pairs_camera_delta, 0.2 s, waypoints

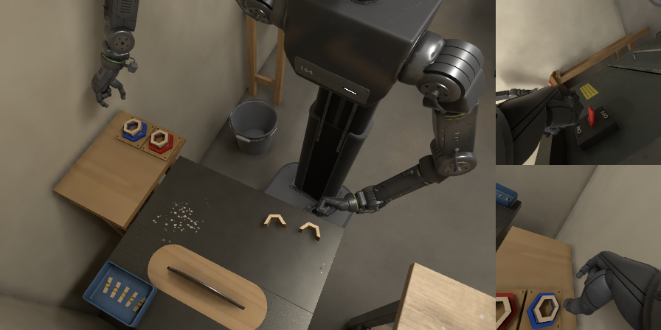R -402 -193 1024, 9 52 85, -86 47 -21, 26, tips 12 13 105, 13 66 105, 5 36 63, -8 34 55, -18 33 50. L 229 185 1149, -66 74 -10, 72 59 -35, 0, tips 28 -65 79, 24 -92 102, 4 -33 53, -8 -31 49, -19 -31 46. Base. Camera 1878, -2 -49 -87

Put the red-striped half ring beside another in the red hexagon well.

done
